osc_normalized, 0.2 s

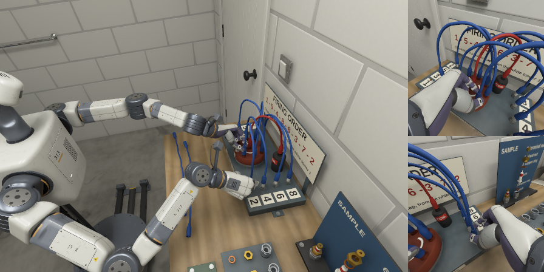R 761 -233 931, 54 44 -72, 65 -76 2, 4, tips 16 34 124, 16 61 126, 7 45 63, -11 43 55, -22 42 50. L 787 -96 962, 44 -53 -72, -76 -66 2, 4, tips 18 -34 124, 16 -61 125, 7 -45 63, -10 -43 55, -22 -42 51. Base. Camera 552 -660 1580, 11 74 -67, 97 -24 -10

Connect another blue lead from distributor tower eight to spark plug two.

[-0.007, -0.005, 0.006, 0.000, 0.000, 0.000, 0.75, -0.002, -0.042, 0.002, -0.004, 0.031, 0.002, 0.000, -0.003, 0.015, 0.001, -0.004, 0.012, 0.000, 0.000, 0.000, -0.002, 0.006, 0.006, 0.000, 0.000, 0.000, 0.75, -0.004, 0.037, 0.002, -0.004, -0.033, 0.002, 0.000, 0.000, 0.006, 0.000, 0.004, 0.007, 0.000, 0.000, 0.000, 0.000, 0.000, 0.000]
